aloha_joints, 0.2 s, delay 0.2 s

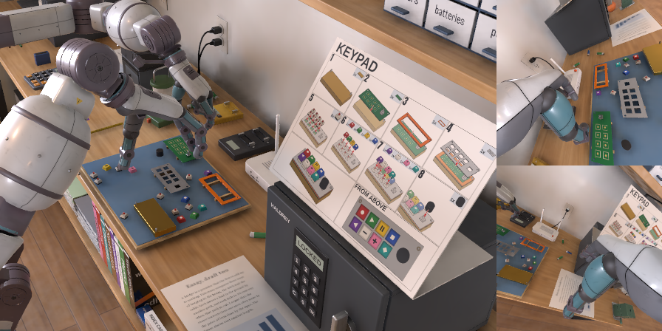R joints 12 78 68 122 88 -98 21, 498 -546 340, 0 0 -100, 100 0 0, 119, tips 21 -14 152, 30 130 154, 6 130 155. L joints 120 27 -78 106 71 -67 26, 709 -129 132, 0 1 -100, -58 82 1, 40, tips 22 -16 147, 22 -99 147, 8 -54 93. Torso joints 277. Camera 243 -1536 1018, 34 75 -57, 92 -40 1
[2.089, 0.466, -1.365, 1.857, 1.247, -1.173, 0.448, 0.33, 0.022, -0.016, 0.147, 0.022, -0.099, 0.147, 0.008, -0.054, 0.093, 0.208, 1.360, 1.191, 2.122, 1.543, -1.718, 0.358, 1.00, 0.021, -0.014, 0.152, 0.030, 0.130, 0.154, 0.006, 0.130, 0.155, 0.277]

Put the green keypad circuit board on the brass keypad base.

[2.026, 0.449, -1.366, 1.771, 1.435, -1.078, 0.001, 0.33, 0.022, -0.018, 0.144, 0.022, -0.097, 0.143, 0.009, -0.054, 0.093, 0.210, 1.360, 1.194, 2.122, 1.544, -1.720, 0.358, 1.00, 0.021, -0.014, 0.152, 0.030, 0.130, 0.154, 0.006, 0.130, 0.155, 0.276]
